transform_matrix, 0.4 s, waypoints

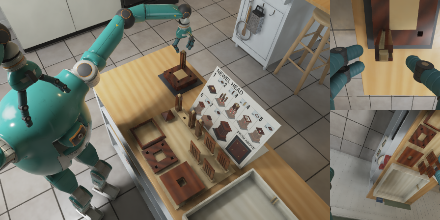R 209 -54 566, 26 0 -96, 0 100 0, 126, tips 0 -75 146, 12 74 147, -12 74 147. L 263 770 196, 3 1 -100, -53 -85 -2, 52, tips 0 35 145, 12 -35 147, -12 -34 146. Base. Camera 763 -301 1194, -30 52 -80, 87 50 0
right matrix: -0.965 0.001 0.263 0.209 0.002 1.000 0.003 -0.054 -0.263 0.004 -0.965 0.566; gripper: 0.126; thumb: 0.000 -0.075 0.146; index: 0.012 0.074 0.147; middle: -0.012 0.074 0.147
left matrix: 0.848 -0.530 0.027 0.263 -0.530 -0.848 0.005 0.770 0.020 -0.019 -1.000 0.196; gripper: 0.052; thumb: 0.000 0.035 0.145; index: 0.012 -0.035 0.147; middle: -0.012 -0.034 0.146
base: 0.000 0.000 0.000

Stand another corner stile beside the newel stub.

left matrix: 0.999 -0.049 0.010 0.300 -0.050 -0.999 0.018 0.715 0.009 -0.019 -1.000 0.223; gripper: 0.054; thumb: 0.000 0.036 0.145; index: 0.012 -0.036 0.147; middle: -0.012 -0.035 0.146
